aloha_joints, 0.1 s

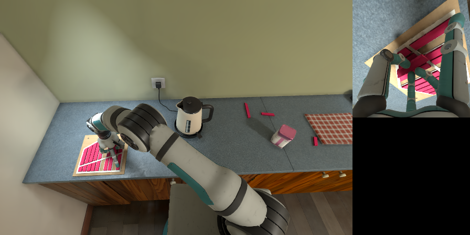R joints -58 66 67 1 47 -41, 405 565 38, -2 0 -100, -14 99 0, 17, tips 0 -17 133, 104 -34 136, 9 13 133, -9 13 133, -107 -35 134. Torso joints 868. Base. Camera 15 199 904, 59 3 -81, 6 -100 0
[-1.014, 1.155, 1.173, 0.024, 0.820, -0.716, 0.11, 0.000, -0.017, 0.133, 0.104, -0.034, 0.136, 0.009, 0.013, 0.133, -0.009, 0.013, 0.133, -0.107, -0.035, 0.134, 0.868, 0.000, 0.000, 0.000]

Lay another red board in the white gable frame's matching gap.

[-1.012, 1.151, 1.180, 0.026, 0.816, -0.718, 0.09, 0.000, -0.015, 0.132, 0.109, -0.035, 0.132, 0.009, 0.012, 0.132, -0.009, 0.012, 0.132, -0.111, -0.036, 0.131, 0.868, -0.001, 0.019, 0.001]
